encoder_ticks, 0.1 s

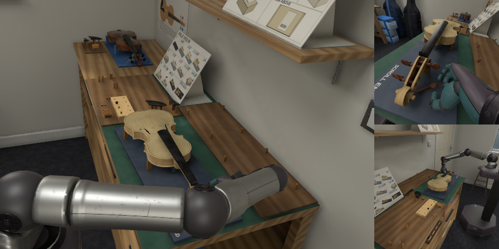R joints 22 89 65 52 -27 82 -68, 567 128 24, -47 0 -88, -4 100 2, 20, tips 17 22 106, 17 71 108, 7 43 74, -10 40 66, -21 39 59. Torso joints 707. Base. Camera 158 -529 775, 35 78 -52, 93 -36 8
2304,3058,2789,2642,1742,2981,1279,20,17,22,106,17,71,108,7,43,74,-10,40,66,-21,39,59,707,0,0,2048

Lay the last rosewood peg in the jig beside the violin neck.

2308,3056,2780,2667,1734,2963,1284,20,17,23,107,17,71,108,7,43,73,-10,41,65,-21,40,59,707,0,0,2048
